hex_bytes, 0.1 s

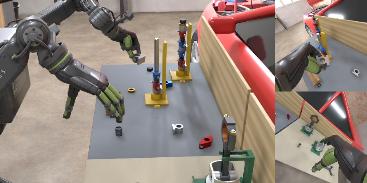R -108 438 747, 0 100 0, 100 0 2, 96, tips 15 -12 123, 21 106 124, 4 106 125, -13 107 122, -28 104 102. L -12 554 1372, 38 92 -14, -38 2 -93, 15, tips 15 -25 124, 15 -66 125, 7 -44 63, -10 -42 56, -22 -41 51. Base. Camera 816, -1 46 89, 100 2 0

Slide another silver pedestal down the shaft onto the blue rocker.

80080080080080080000080080080080080080080080080080080080080080080082C73D7908898356EEFEF800800800800800800800800800800800800800800800800800800
